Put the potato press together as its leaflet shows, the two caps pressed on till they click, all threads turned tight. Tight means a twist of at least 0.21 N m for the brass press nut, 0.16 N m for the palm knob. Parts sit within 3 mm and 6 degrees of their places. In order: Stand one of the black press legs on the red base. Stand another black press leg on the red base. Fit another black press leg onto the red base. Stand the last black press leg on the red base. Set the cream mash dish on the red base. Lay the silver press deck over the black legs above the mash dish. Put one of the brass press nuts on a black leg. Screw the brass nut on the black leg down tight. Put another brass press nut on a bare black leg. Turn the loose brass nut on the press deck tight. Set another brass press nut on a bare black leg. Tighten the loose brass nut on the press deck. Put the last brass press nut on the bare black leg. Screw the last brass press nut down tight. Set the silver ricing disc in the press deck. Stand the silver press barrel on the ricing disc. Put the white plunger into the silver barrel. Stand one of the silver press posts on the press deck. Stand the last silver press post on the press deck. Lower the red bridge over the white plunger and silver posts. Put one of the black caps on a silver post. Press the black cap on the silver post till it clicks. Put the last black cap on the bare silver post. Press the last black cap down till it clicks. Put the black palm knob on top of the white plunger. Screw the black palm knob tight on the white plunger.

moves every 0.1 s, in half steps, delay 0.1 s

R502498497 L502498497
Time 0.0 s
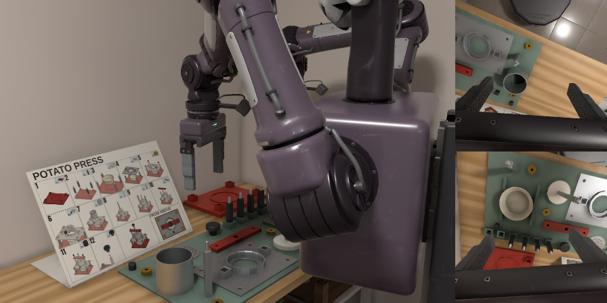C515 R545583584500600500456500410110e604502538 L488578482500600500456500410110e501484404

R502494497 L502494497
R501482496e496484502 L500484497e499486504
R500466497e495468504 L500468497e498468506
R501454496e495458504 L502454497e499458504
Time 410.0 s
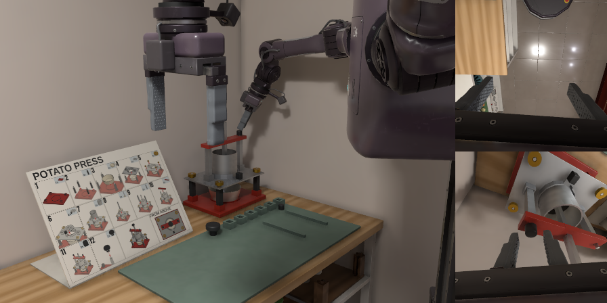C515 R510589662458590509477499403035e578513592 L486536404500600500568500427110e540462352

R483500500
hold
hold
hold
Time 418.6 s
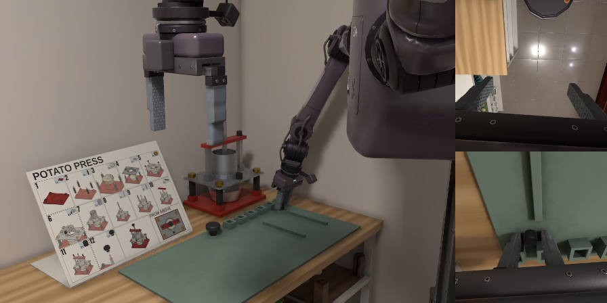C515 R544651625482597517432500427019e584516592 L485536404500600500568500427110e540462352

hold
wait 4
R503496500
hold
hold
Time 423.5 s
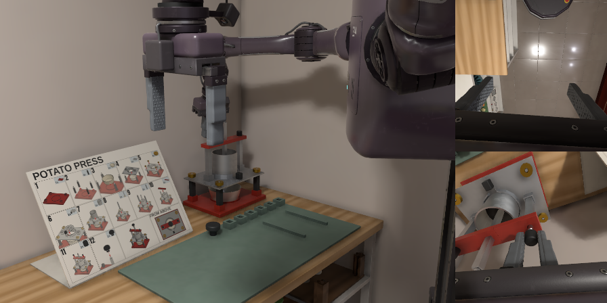C515 R483591633487597520415500447019e559515589 L485536404500600500568500427110e540462352

R504508498502500501500
R502508497
R502508497
R502508497
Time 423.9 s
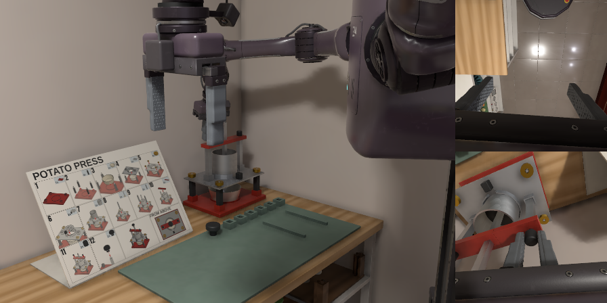C515 R483593633487597521415500447019e560515589 L486536404500600500568500427110e540462352

R502512497
R502514497
R501498498
hold
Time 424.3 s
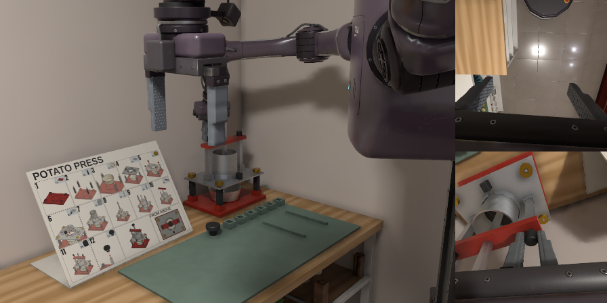C515 R484593632487597522415500447019e559515589 L486536403500600500568500427110e540462352

R500500500
hold
hold
hold
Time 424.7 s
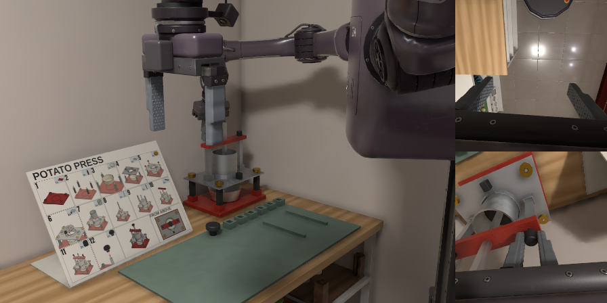C515 R483593633487597521415500447019e560515589 L486536404500600500568500427110e540462352

hold
hold
R502488497
R502476497
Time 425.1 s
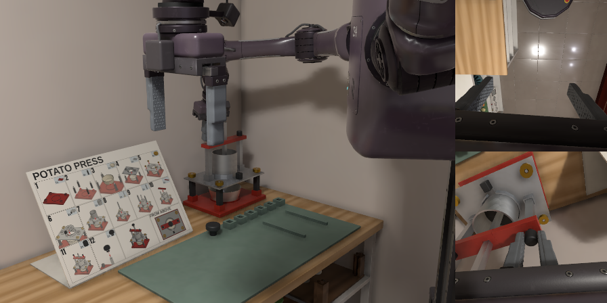C515 R483592633487597521415500447019e560515589 L485536404500600500568500427110e540462352

R502470497
R504472498
R502482497
hold
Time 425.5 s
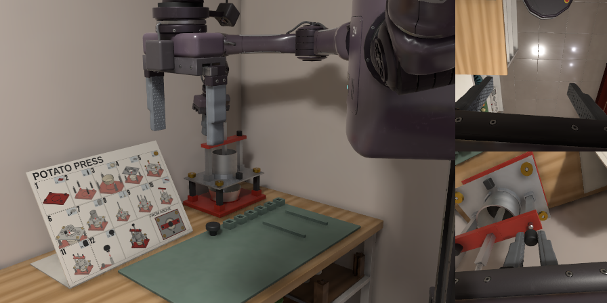C515 R484587633487597521415500447019e560514589 L486536404500600500568500427110e540462352

hold
hold
hold
hold
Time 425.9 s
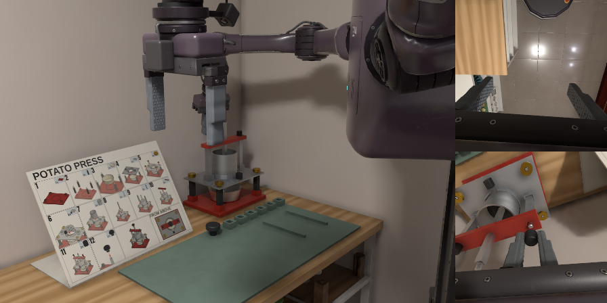C515 R483588633487597521415500447019e560514589 L485536404500600500568500427110e540462352

R505496496
hold
R504496498
hold
hold
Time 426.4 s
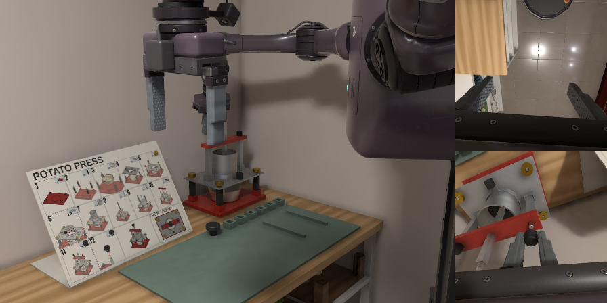C515 R484587633487597521415500447019e560514589 L486536404500600500568500427110e540462352

hold
R502502497
R502508497
R501510498
R501508498
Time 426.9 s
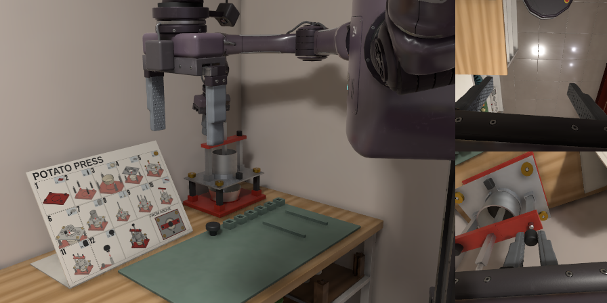C515 R484589633487597521415500447019e560514589 L486536404500600500568500427110e540462352

R500508497
R501510496
R502510497
R502508497
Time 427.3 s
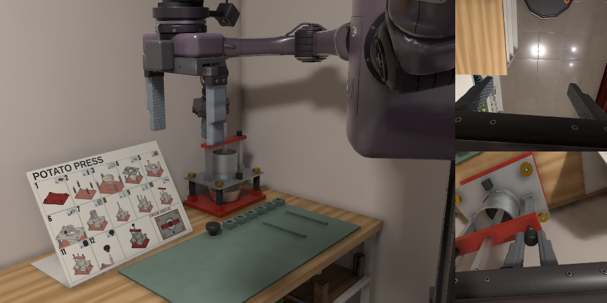C515 R483591633487597521415500447019e559515589 L485536404500600500568500427110e540462352

R502508497
R502508497
R502508497
R502508497
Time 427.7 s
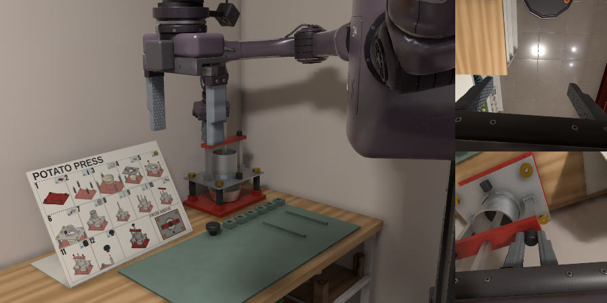C515 R483594633487597521415500447019e559516589 L486536404500600500568500427110e540462352

R502508497
hold
hold
hold
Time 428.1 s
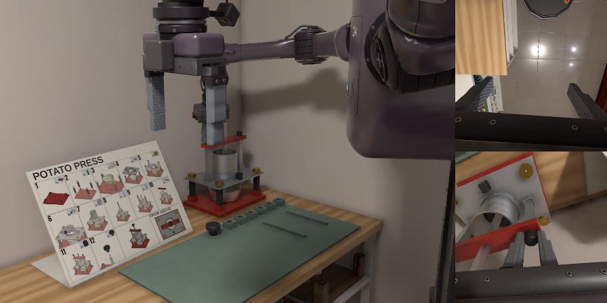C515 R483595633487597521415500447019e559516589 L486536404500600500568500427110e540462352

R502498497498500499500
R502498497498500499517
R501496498
hold
